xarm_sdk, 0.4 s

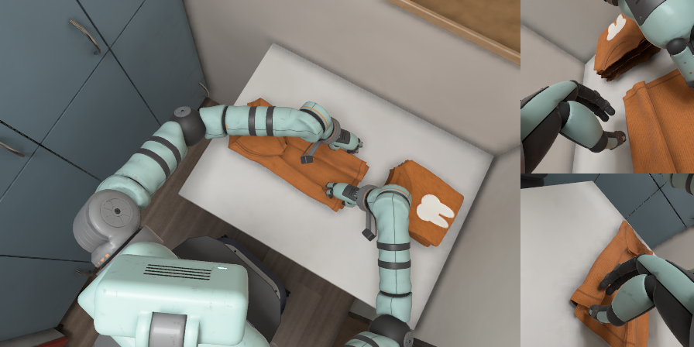R 473 -69 37, 0 0 -100, -11 99 0, 26, tips 13 20 104, 18 59 105, 3 59 106. L 574 7 77, 9 2 -100, -57 82 -4, 26, tips 13 -20 104, 18 -58 105, 4 -58 105. Base. Camera 189 -42 1146, 18 15 -97, 66 -75 0
right.set_servo_cartesian([473.0, -69.3, 37.2, 180.0, 0.1, -173.7])
right.set_gripper_position(277)
right.move_thumb(12.7, 19.8, 104.0)
right.move_index(17.8, 58.6, 105.3)
right.move_middle(3.5, 58.8, 105.6)
left.set_servo_cartesian([574.4, 7.0, 77.4, -177.9, 4.7, -144.9])
left.set_gripper_position(271)
left.move_thumb(12.8, -20.1, 104.1)
left.move_index(17.5, -58.2, 105.1)
left.move_middle(3.7, -58.5, 105.2)
base.move(0.0, 0.0, 0.0)

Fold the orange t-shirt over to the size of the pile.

right.set_servo_cartesian([470.6, -70.9, 36.8, 180.0, 0.1, -173.7])
right.set_gripper_position(279)
right.move_thumb(12.8, 19.6, 104.0)
right.move_index(17.7, 58.6, 105.2)
right.move_middle(3.5, 58.7, 105.6)
left.set_servo_cartesian([582.5, -33.6, 65.5, -179.1, 4.4, -157.8])
left.set_gripper_position(269)
left.move_thumb(12.7, -20.7, 104.3)
left.move_index(17.5, -57.9, 105.2)
left.move_middle(3.7, -59.4, 105.4)
base.move(0.0, 0.1, 0.0)
